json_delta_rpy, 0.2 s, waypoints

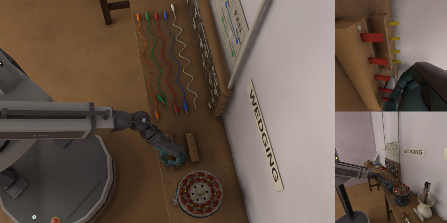R 549 334 36, 53 -53 -67, 74 66 7, 0, tips 18 39 104, 19 55 103, 6 36 87, -9 32 78, -19 32 70. Base. Camera 694 116 1342, -22 27 -94, 77 64 0

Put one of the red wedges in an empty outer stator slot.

{"arm": {"position": {"x": -0.2, "y": 0.1, "z": 1.9}, "thumb": {"thumb_x": 0.0, "thumb_y": 0.6, "thumb_z": -2.9}, "index": {"index_x": 0.2, "index_y": -1.8, "index_z": -1.9}, "middle": {"middle_x": 0.0, "middle_y": -2.0, "middle_z": -4.0}, "ring": {"ring_x": 0.0, "ring_y": -1.0, "ring_z": -4.0}, "little": {"little_x": 2.0, "little_y": -1.0, "little_z": -4.0}}, "base": {"forward": 0.2, "left": -0.3, "turn_left": 0.0}}
